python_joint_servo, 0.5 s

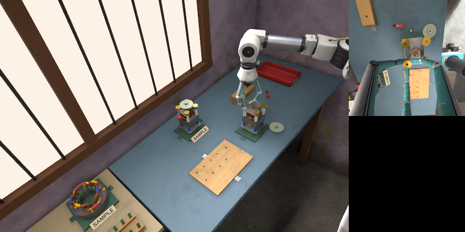R joints 103 52 -92 80 -86 96 64, 598 -293 189, 0 0 -100, -82 58 0, 19, tips 0 -15 198, 14 8 199, -13 8 199. Torso joints 314. Base. Camera 95 497 1004, 59 -43 -68, -69 -71 -15
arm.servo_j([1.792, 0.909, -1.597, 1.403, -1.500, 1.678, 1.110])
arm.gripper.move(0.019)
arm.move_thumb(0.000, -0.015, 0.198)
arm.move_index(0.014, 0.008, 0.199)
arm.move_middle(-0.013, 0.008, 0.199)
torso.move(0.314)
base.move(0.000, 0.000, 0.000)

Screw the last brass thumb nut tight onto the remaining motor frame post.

arm.servo_j([1.792, 0.905, -1.597, 1.406, -1.500, 1.678, 1.117])
arm.gripper.move(0.004)
arm.move_thumb(0.000, -0.006, 0.195)
arm.move_index(-0.003, -0.002, 0.192)
arm.move_middle(0.002, 0.001, 0.193)
